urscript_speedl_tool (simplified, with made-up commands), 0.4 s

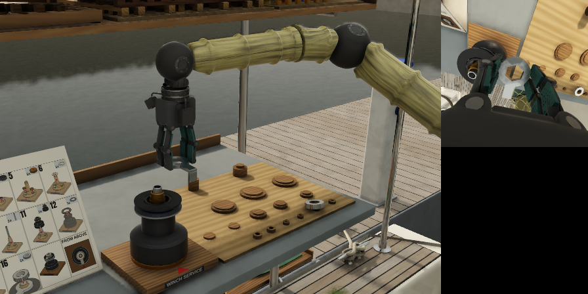R -99 449 1151, 0 100 1, 76 -1 65, 55. Camera 684, 0 34 94, 100 -1 0

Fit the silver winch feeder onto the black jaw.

speedl(in_tool([-0.094, -0.183, 0.003, 0.00, 0.00, 0.00]), a=5)
rq_move(148)
